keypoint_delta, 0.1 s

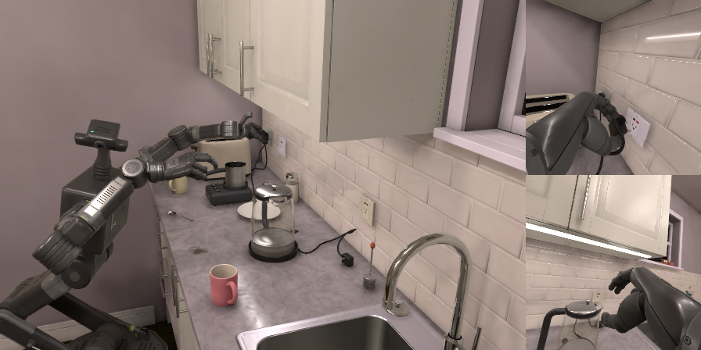R -167 477 1382, 77 49 40, 61 -73 -29, 44, tips 15 17 124, 24 76 125, 6 77 125, -10 41 65, -22 39 60. L 4 561 2098, 75 60 28, 10 31 -95, 30, tips 13 -23 124, 23 -67 126, 7 -68 126, -10 -43 56, -22 -42 51. Base. Camera 800, 0 33 94, 100 0 0

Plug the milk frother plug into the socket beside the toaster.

R500500500497503502502496499t500500500i500500500m500500500r500500500l500501500 L506522514506488509502507482t506463486i498521493m499521492r500500500l500500500 B500500500
